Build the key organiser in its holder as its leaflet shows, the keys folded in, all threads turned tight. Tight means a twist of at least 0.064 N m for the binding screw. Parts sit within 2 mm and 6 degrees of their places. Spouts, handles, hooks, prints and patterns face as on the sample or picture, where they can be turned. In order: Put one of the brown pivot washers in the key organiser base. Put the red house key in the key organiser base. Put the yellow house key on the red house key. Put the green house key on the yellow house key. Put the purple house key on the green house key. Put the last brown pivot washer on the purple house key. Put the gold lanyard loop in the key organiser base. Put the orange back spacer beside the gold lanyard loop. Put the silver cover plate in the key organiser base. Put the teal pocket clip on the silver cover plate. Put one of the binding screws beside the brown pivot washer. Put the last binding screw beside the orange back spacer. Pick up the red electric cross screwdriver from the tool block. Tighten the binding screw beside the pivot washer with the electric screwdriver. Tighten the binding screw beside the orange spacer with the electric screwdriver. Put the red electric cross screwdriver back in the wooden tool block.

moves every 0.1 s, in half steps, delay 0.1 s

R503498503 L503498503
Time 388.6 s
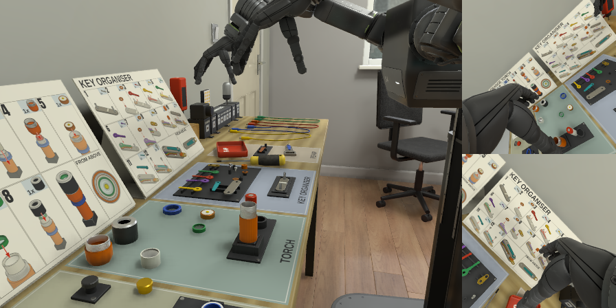C516 R490519499500600500402500518081t513490603i518589604m503590605r489590602l476588586e559461555 L516506399500600500598500482081t513510603i518411604m503410605r489410602l476412586e594493354

B499504505
B496514518
R503498497 B492528535
B488540550
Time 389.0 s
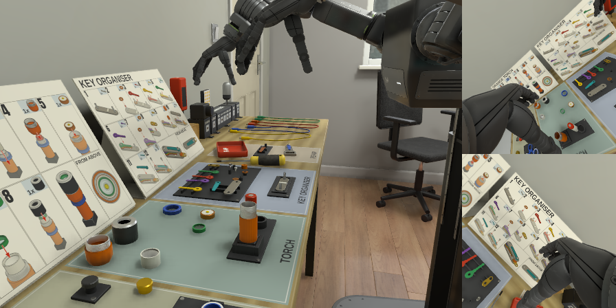C516 R490519488500600499401500513081t513490603i518589604m503590605r489590602l476588586e556461546 L520506390500600499599500487081t513510603i518411604m503410605r489410602l476412586e601493347

B486548559
B485551564
L503498500 B485549562
B486543555
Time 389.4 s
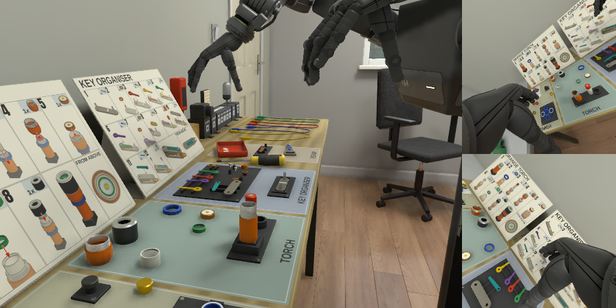C516 R493519444500600501400500497081t513490603i518589604m503590605r489590602l476588586e549461519 L538507352500600501600500502081t513510603i518411604m503410605r489410602l476412586e621493328

B490533542
B494520526
hold
hold
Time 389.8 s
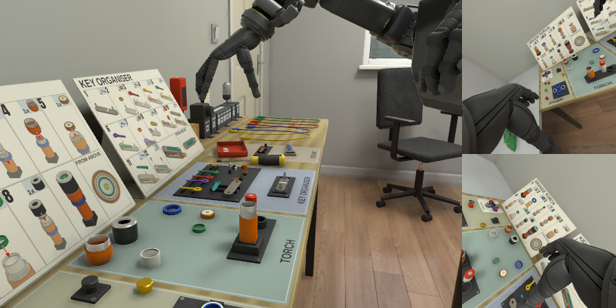C516 R500519417500600501401500487081t513490603i518589604m503590605r489590602l476588586e547461493 L555506330500600501599500513081t513510603i518411604m503410605r489410602l476412586e642493312

hold
hold
hold
hold
